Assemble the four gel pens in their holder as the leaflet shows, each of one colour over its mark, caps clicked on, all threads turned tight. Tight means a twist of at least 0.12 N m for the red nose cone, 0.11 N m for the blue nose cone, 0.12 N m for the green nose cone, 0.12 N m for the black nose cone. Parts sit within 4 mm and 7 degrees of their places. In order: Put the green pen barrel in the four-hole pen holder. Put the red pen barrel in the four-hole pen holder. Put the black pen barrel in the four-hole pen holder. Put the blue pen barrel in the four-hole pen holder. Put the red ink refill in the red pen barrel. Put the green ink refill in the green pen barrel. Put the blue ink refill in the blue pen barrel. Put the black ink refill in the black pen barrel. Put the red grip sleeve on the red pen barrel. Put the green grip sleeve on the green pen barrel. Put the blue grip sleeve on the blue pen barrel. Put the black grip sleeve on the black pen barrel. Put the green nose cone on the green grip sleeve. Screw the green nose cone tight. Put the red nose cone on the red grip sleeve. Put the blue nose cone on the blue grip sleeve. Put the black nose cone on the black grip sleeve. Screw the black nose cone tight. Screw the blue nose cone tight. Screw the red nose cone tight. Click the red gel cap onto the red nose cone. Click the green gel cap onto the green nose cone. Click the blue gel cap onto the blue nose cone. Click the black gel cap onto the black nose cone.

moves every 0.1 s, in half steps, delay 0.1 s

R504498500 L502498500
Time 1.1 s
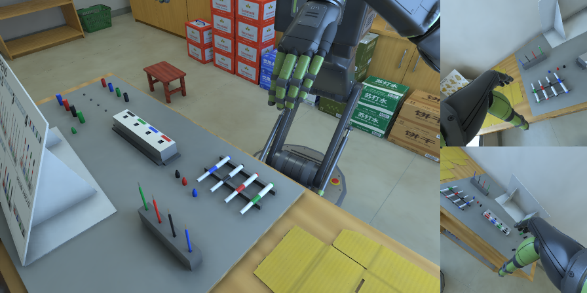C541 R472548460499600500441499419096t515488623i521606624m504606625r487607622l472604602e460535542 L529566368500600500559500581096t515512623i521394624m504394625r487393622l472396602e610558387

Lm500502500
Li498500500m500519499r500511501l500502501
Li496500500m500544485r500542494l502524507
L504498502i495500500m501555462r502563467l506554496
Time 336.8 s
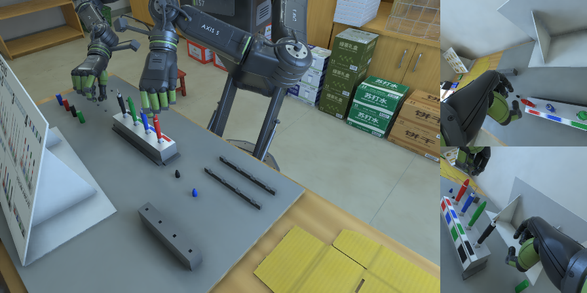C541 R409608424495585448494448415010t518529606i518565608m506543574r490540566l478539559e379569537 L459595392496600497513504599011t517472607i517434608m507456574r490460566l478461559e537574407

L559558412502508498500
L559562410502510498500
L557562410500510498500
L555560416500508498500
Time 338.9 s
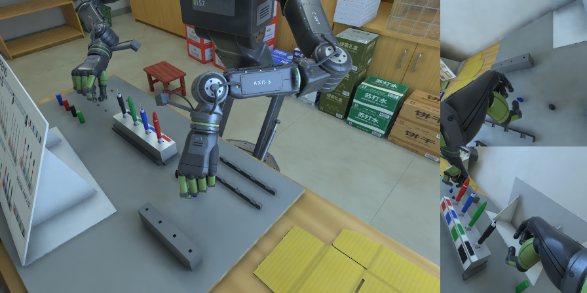C541 R409608424495585448494448415010t518529606i518565608m506543574r490540566l478539559e379569537 L481623357499600499525501597011t517472607i517434608m507456574r490460566l478461559e560580409

L500526502t500495500i500505500
L502516502
Li501505500
Lt500498500i501505500
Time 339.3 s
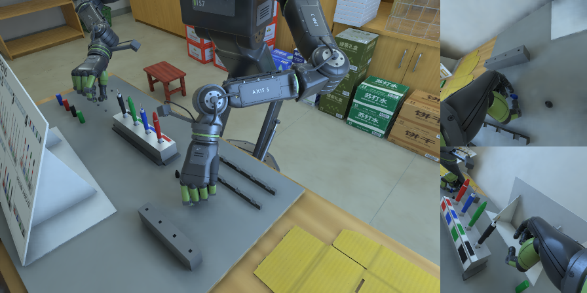C541 R409608424495585448494448415010t518529606i518565608m506543574r490540566l478539559e379569537 L481630357500600500525500597008t517470607i518437608m507456574r490460566l478461559e560581410

Li501505500
Lt500498500i500505500
Lt500497500
Lt500499498i500502498
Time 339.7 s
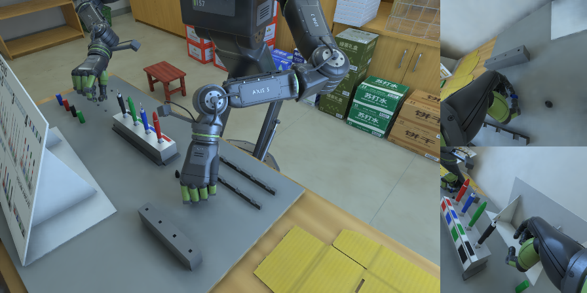C541 R409608424495585448494448415010t518529606i518565608m506543574r490540566l478539559e379569537 L481630357500600500525500597002t517467607i519443609m507456574r490460566l478461559e560581410

Lt501497497i501504496m500500497r500500498l501499498
Lt501495496i501506495r500500497l501499497
Li501505497m500500497
Lt500494497i501507497m500500497r500500497l501499498
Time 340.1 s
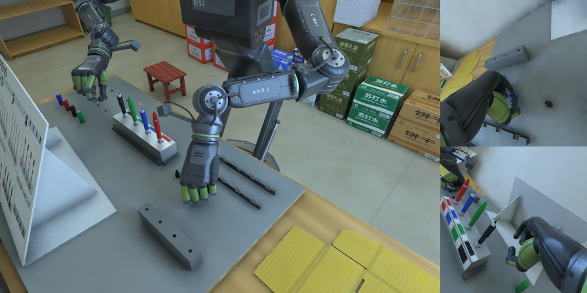C541 R409608424495585448494448415010t518529606i518565608m506543574r490540566l478539559e379569537 L481630357500600500525500597001t518466606i519444607m507456572r490460564l479461557e560581410

Lm500500497r500500497l501499498
Lt500494498m500500497l500500498
Lm500500497r500499497l500500498
hold
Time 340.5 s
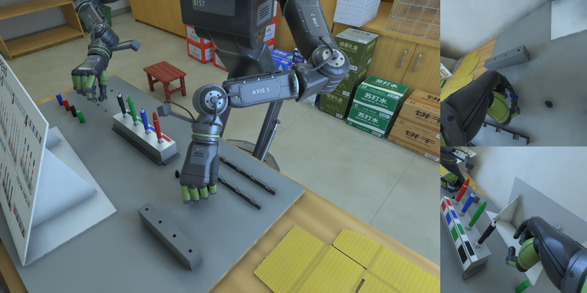C541 R409608424495585448494448415010t518529606i518565608m506543574r490540566l478539559e379569537 L481630357500600500525500597000t517466606i519444608m507456568r490460561l479460554e560581410

Lt501494497m500500497r500499497l500499498
hold
hold
L500478502m500499498r500499498l500499499
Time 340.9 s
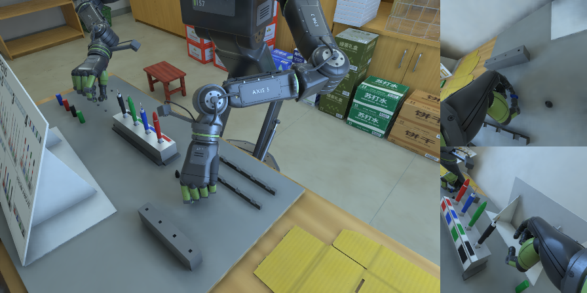C541 R409608424495585448494448415010t518529606i518565608m506543574r490540566l478539559e379569537 L481630357500600500525500597000t517466606i519444608m507456565r490459558l478459552e560581410

L497456508
L486434521
L473422538
L459412557
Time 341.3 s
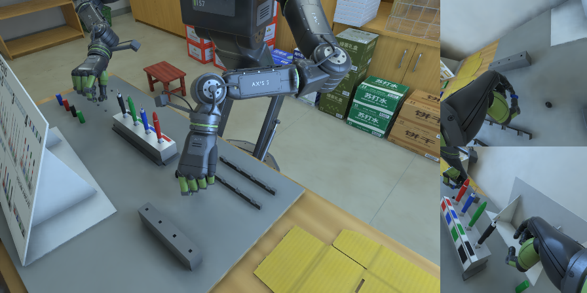C541 R409608424495585448494448415010t518529606i518565608m506543574r490540566l478539559e379569537 L480622359500600500525500597001t518465606i519444608m507455563r490458556l478458551e560579409

L452408568e459472485
L448410574500500500500e449470484
L446414576
L443428582
